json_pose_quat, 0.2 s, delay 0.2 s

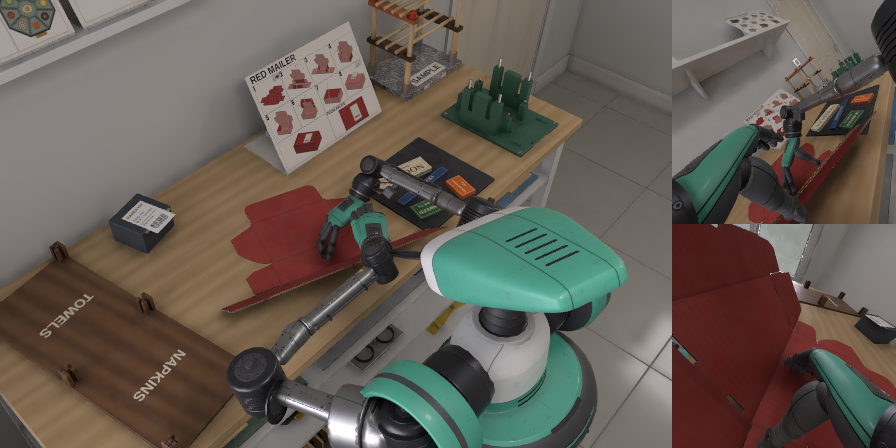R 573 -212 17, -26 15 -95, 31 95 6, 96, tips 14 -15 122, 21 106 124, 4 107 125, -12 107 121, -28 104 102. L 442 -159 191, 35 -31 -88, -66 59 -47, 96, tips 14 7 124, 21 -106 124, 4 -106 125, -13 -107 122, -28 -104 102. Base. Camera -235 674 1330, 48 -51 -71, -72 -69 0
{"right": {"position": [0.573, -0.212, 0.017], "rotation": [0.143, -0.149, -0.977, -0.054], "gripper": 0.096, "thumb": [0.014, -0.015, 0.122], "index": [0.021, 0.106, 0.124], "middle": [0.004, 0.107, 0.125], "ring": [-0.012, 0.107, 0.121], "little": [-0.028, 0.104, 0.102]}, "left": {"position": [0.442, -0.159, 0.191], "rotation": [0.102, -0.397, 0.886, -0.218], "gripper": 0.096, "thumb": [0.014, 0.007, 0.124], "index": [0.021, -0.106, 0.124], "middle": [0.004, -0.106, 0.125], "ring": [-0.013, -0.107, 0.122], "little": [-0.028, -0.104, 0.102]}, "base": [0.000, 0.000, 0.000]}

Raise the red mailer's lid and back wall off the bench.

{"right": {"position": [0.571, -0.213, 0.009], "rotation": [0.146, -0.150, -0.976, -0.062], "gripper": 0.092, "thumb": [0.017, -0.004, 0.125], "middle": [0.004, 0.105, 0.126], "ring": [-0.013, 0.107, 0.122]}, "left": {"position": [0.523, -0.183, 0.243], "rotation": [0.100, -0.397, 0.885, -0.223], "gripper": 0.095, "thumb": [0.014, 0.005, 0.125]}}
